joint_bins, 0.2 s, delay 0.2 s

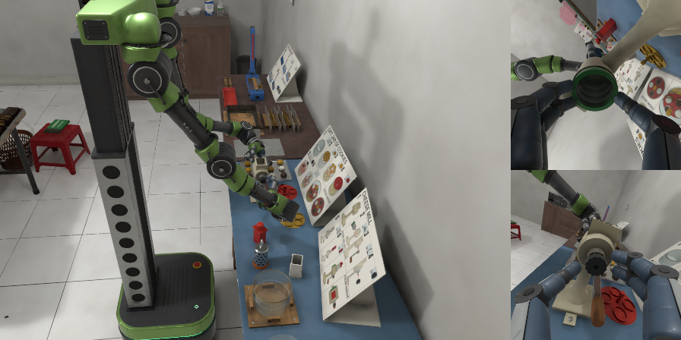R joints 2 27 26 51 -109 -70, 471 -13 928, -2 100 1, 90 1 44, 39, tips 0 -28 144, 12 28 146, -12 28 147. L joints 21 2 66 71 -71 -164, 474 129 933, 2 -100 0, 78 1 -63, 48, tips 0 32 145, 12 -35 146, -12 -31 146. Torso joints 768. Base. Camera 255 -1361 1961, 11 81 -58, 99 -11 3

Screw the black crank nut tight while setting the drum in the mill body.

138 131 123 120 124 121 81 128 128 128 128 128 128 128 128 128 126 131 131 97 113 182 67 128 128 128 128 128 128 128 128 128 128 128 128 128
